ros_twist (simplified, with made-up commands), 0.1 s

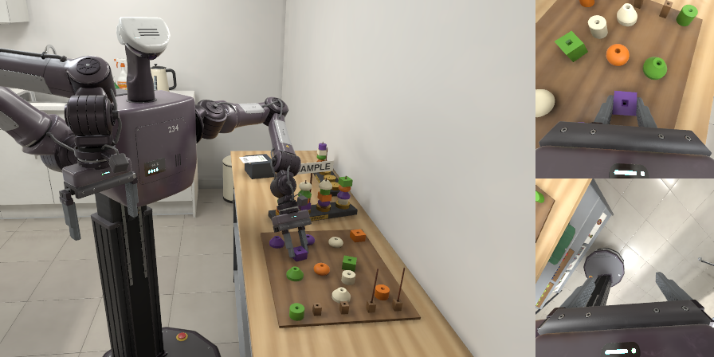R 332 -294 318, 0 0 -100, 0 -100 0, 110. L 433 250 26, 52 -25 -82, -43 -90 0, 37. Base. Camera 994 -640 702, -57 73 -38, 78 62 3

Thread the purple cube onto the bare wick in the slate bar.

right_twist: {linear: {x: 0.000, y: 0.000, z: 0.000}, angular: {x: 0.00, y: 0.00, z: 0.00}}
right_gripper: {position: 0.110}
left_twist: {linear: {x: -0.002, y: 0.001, z: 0.005}, angular: {x: 0.01, y: -0.04, z: 0.00}}
left_gripper: {position: 0.027}
cmd_vel: {linear: {x: 0.000, y: 0.000}, angular: {z: 0.00}}
